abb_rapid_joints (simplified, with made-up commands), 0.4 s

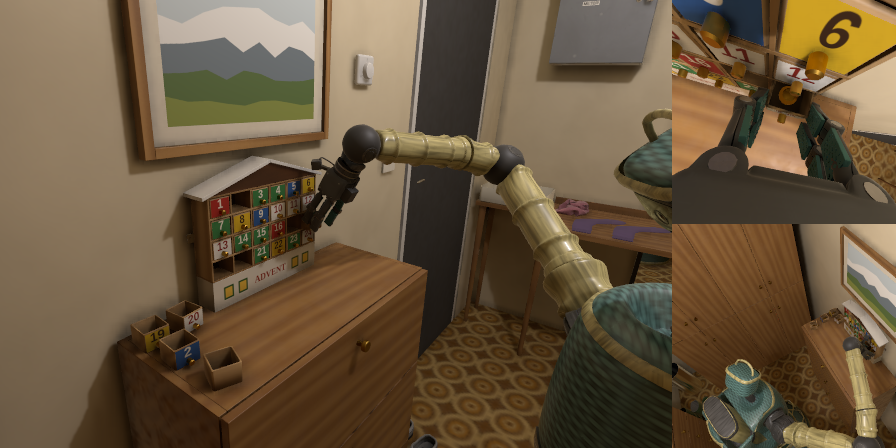R joints 143 52 63 109 -84 -85 67, 726 -296 151, 48 -14 -87, -29 -96 0, 49. Torso joints 387. Camera 368 634 468, 30 -90 -32, -94 -33 3
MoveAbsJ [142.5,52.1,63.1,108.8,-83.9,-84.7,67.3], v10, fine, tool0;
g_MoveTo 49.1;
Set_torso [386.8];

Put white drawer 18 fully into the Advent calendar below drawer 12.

MoveAbsJ [142.3,52.0,62.9,108.2,-84.1,-84.3,67.0], v20, fine, tool0;
g_MoveTo 37.3;
